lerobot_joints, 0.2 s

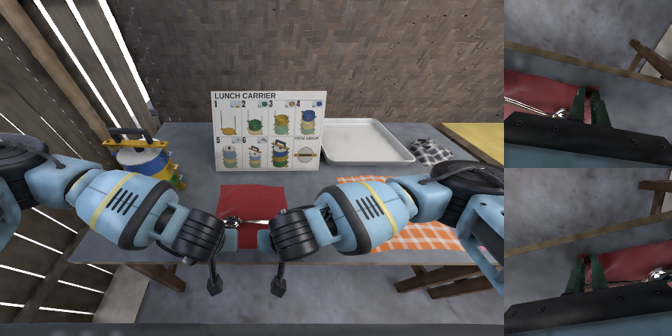R joints 106 26 -103 129 56 -86 107, 370 -67 815, 26 1 -97, 0 100 1, 12. L joints 116 27 -113 131 -122 77 -69, 373 88 815, 27 -1 -96, 0 100 -2, 11. Torso joints 400. Base. Head 0 46. Camera 196 0 1306, 70 0 -72, 0 -100 0
{"right_j1.pos": 105.9, "right_j2.pos": 25.7, "right_j3.pos": -102.8, "right_j4.pos": 128.8, "right_j5.pos": 56.2, "right_j6.pos": -86.4, "right_j7.pos": 106.9, "right_grip.pos": 11, "left_j1.pos": 116.3, "left_j2.pos": 26.9, "left_j3.pos": -113.3, "left_j4.pos": 130.9, "left_j5.pos": -122.3, "left_j6.pos": 77.1, "left_j7.pos": -69.0, "left_grip.pos": 10, "t1.pos": 400.0, "forward.pos": 0.0, "left.pos": 0.0, "turn_left.pos": 0.0, "pan.pos": 0.1, "tilt.pos": 45.8}

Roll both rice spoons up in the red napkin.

{"right_j1.pos": 105.4, "right_j2.pos": 26.6, "right_j3.pos": -102.6, "right_j4.pos": 129.1, "right_j5.pos": 55.2, "right_j6.pos": -85.0, "right_j7.pos": 106.8, "right_grip.pos": 6, "left_j1.pos": 115.7, "left_j2.pos": 27.7, "left_j3.pos": -113.2, "left_j4.pos": 130.7, "left_j5.pos": -123.1, "left_j6.pos": 75.6, "left_j7.pos": -69.4, "left_grip.pos": 7, "t1.pos": 399.8, "forward.pos": 0.3, "left.pos": 0.2, "turn_left.pos": 0.0, "pan.pos": 0.0, "tilt.pos": 45.8}
